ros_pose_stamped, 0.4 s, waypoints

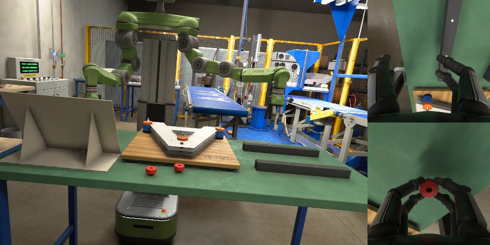R 451 -277 94, 1 -1 -100, -73 -68 0, 16, tips 19 -15 146, 18 17 146, -18 17 146, -18 -16 146. L 376 713 161, 1 0 -100, 100 0 1, 91, tips 19 23 146, 18 -84 143, -18 -84 142, -18 23 146. Base. Camera 1713 230 402, -98 -1 -21, -3 100 8
right_pose: {position: {x: 0.4512, y: -0.2771, z: 0.0944}, orientation: {x: 0.917, y: -0.399, z: 0.004, w: 0.003}}
right_gripper: {position: 0.0159}
right_thumb: {thumb_x: 0.0193, thumb_y: -0.0150, thumb_z: 0.1463}
right_index: {index_x: 0.0184, index_y: 0.0169, index_z: 0.1461}
right_middle: {middle_x: -0.0184, middle_y: 0.0173, middle_z: 0.1460}
right_ring: {ring_x: -0.0184, ring_y: -0.0161, ring_z: 0.1461}
left_pose: {position: {x: 0.3764, y: 0.7130, z: 0.1607}, orientation: {x: 0.707, y: 0.707, z: 0.000, w: 0.003}}
left_gripper: {position: 0.0905}
left_thumb: {thumb_x: 0.0189, thumb_y: 0.0227, thumb_z: 0.1464}
left_index: {index_x: 0.0184, index_y: -0.0838, index_z: 0.1426}
left_middle: {middle_x: -0.0184, middle_y: -0.0836, middle_z: 0.1422}
left_ring: {ring_x: -0.0184, ring_y: 0.0232, ring_z: 0.1462}
base: {forward: 0.0000, left: 0.0000, turn_left: 0.000}

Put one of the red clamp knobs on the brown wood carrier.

right_pose: {position: {x: 0.4345, y: -0.1574, z: 0.1219}, orientation: {x: 0.986, y: -0.166, z: -0.001, w: 0.000}}
right_gripper: {position: 0.0014}
right_thumb: {thumb_x: 0.0184, thumb_y: -0.0018, thumb_z: 0.1410}
right_index: {index_x: 0.0184, index_y: -0.0013, index_z: 0.1386}
right_middle: {middle_x: -0.0184, middle_y: -0.0016, middle_z: 0.1385}
right_ring: {ring_x: -0.0184, ring_y: 0.0020, ring_z: 0.1384}
left_pose: {position: {x: 0.3764, y: 0.7129, z: 0.1608}, orientation: {x: 0.707, y: 0.707, z: 0.000, w: 0.004}}
left_gripper: {position: 0.0906}
left_thumb: {thumb_x: 0.0189, thumb_y: 0.0228, thumb_z: 0.1464}
left_index: {index_x: 0.0184, index_y: -0.0834, index_z: 0.1430}
left_middle: {middle_x: -0.0184, middle_y: -0.0841, middle_z: 0.1425}
left_ring: {ring_x: -0.0184, ring_y: 0.0235, ring_z: 0.1460}
base: {forward: 0.0000, left: -0.0002, turn_left: 0.000}
